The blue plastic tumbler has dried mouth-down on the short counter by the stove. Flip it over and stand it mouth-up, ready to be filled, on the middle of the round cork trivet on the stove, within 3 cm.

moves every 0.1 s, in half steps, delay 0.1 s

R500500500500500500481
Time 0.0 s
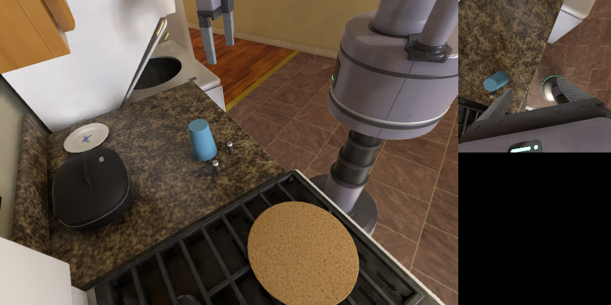C546 R488573421500600500542500591110e556463423

R499504498497502499500
R499508494492506497500
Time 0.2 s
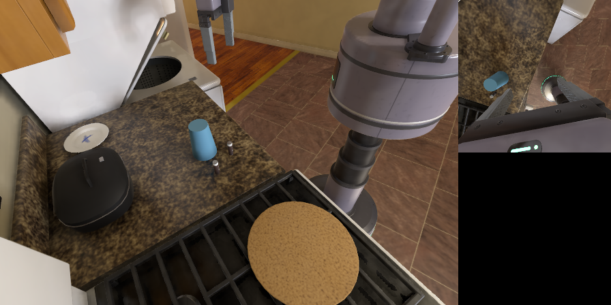C546 R488573421500600499542501591110e555463423

R497518488484514494500
R495528483474522490500
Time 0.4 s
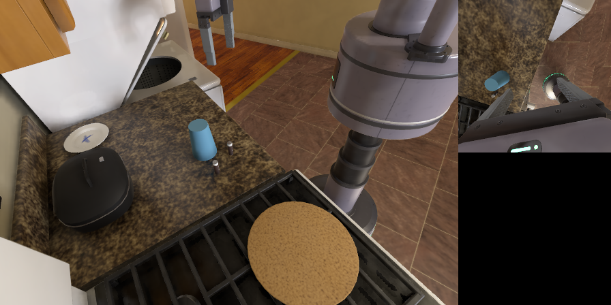C546 R488575420502600494547504588091e554464424

R494536476463530485500
R492542471456538484500
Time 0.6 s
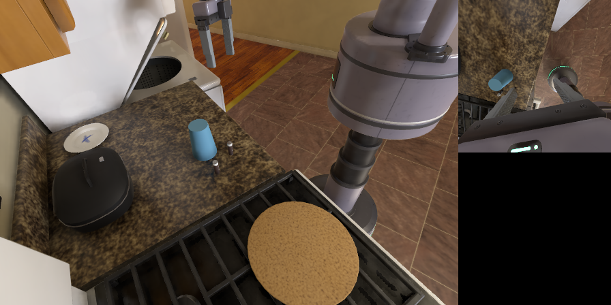C546 R487579417506598481556512582091e550469427

R489548465451542482500
R489550464448544481500
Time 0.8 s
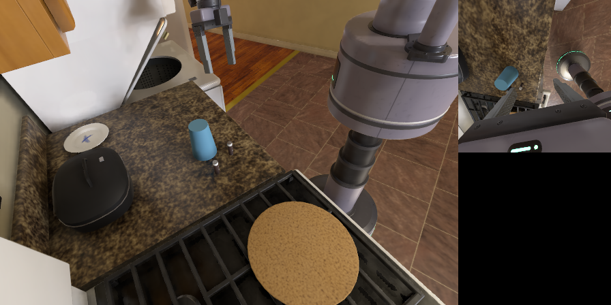C546 R486584413509592463569521569091e545475432

R487548464446546480500
R485548465444546481500
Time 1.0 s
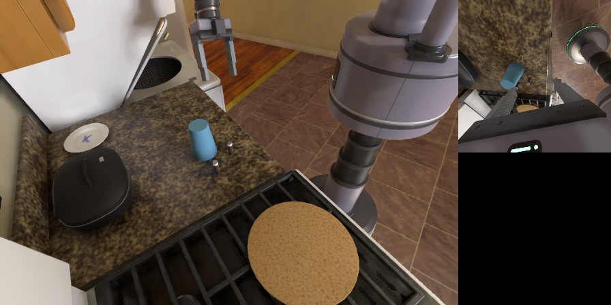C546 R485589409508583444582527551091e540482437

R483548466445546483500
R481546467446548482500
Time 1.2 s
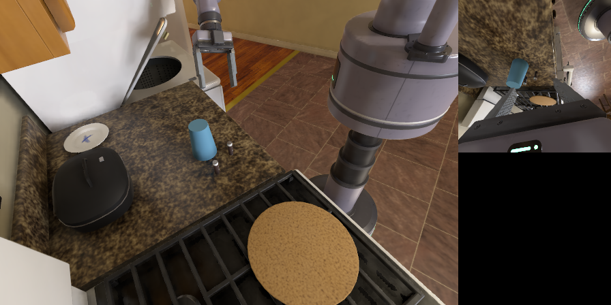C546 R483595406503569428591529531091e536491442

R480546469446548480500
R481544471446546482500
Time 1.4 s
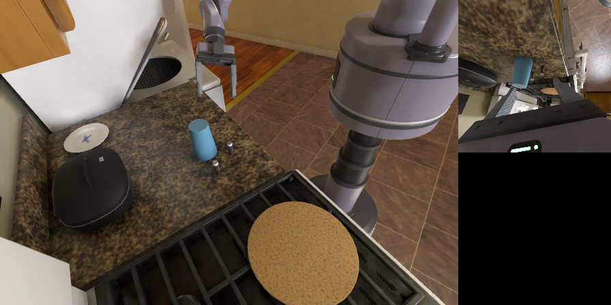C546 R481600402494554416596525509091e533501446

R481542476449544483500
R482540479453540483500
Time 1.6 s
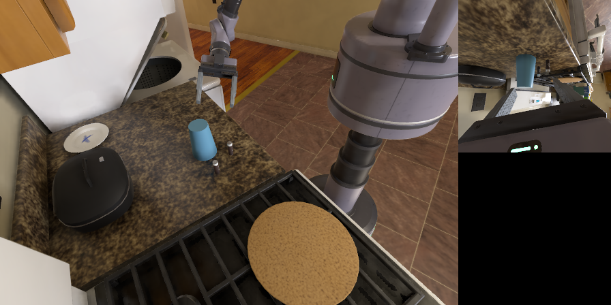C546 R479604399483538409598518489091e531511449

R484534483461536484500
R487530486467530488500
